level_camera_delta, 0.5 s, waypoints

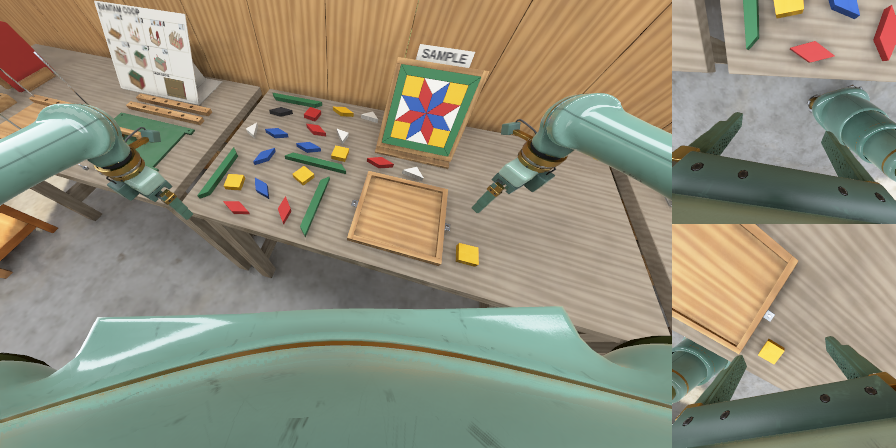R 389 447 321, -1 100 0, 86 1 51, 110. L -407 452 304, 0 100 0, 89 0 -47, 110. Base. Camera 617, 0 88 48, 100 0 0

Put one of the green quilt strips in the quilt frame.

R501591499 L500591500500500500500
